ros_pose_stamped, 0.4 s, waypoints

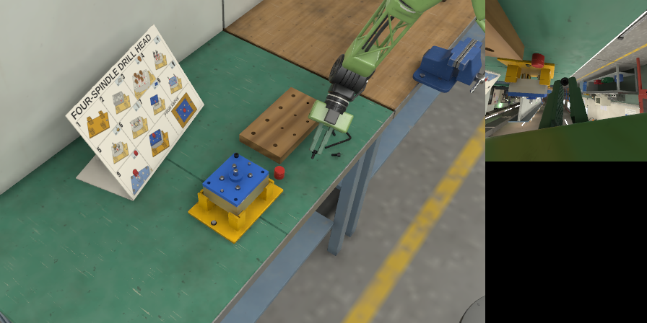R 825 22 73, 8 78 -62, -96 -10 -26, 12. Base. Camera 586 1024 1202, 27 -60 -75, -91 -42 0
pose: {position: {x: 0.8247, y: 0.0216, z: 0.0727}, orientation: {x: -0.705, y: 0.560, z: 0.233, w: 0.367}}
gripper: {position: 0.0115}
base: {forward: 0.0000, left: 0.0000, turn_left: 0.000}

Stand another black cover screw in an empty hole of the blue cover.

pose: {position: {x: 0.8530, y: 0.0820, z: 0.1470}, orientation: {x: -0.864, y: 0.332, z: 0.090, w: 0.368}}
gripper: {position: 0.0000}
base: {forward: 0.0000, left: 0.0001, turn_left: 0.000}
